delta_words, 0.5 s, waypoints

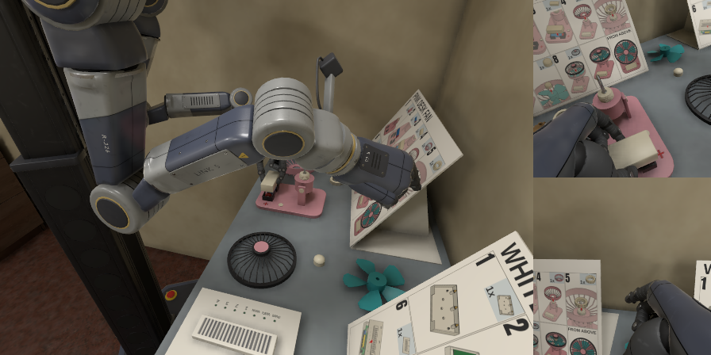R 176 252 383, 25 74 62, 92 0 -38, 72, tips 15 -12 123, 15 106 124, 6 44 75, -10 40 66, -21 39 60. L -1 425 665, -11 93 -36, -95 0 30, 16, tips 15 -26 124, 15 -69 125, 6 -45 63, -10 -42 56, -22 -42 51. Base. Camera 490, -2 54 84, 100 3 0

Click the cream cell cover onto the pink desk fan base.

R right 0 tipaway 0 close 1t500500500i500500500m500499501r500500500l500500501 L down 22 away 1 tipaway 0 close 14t505462482i507539482m500500500r500500500l501501501 B500500500
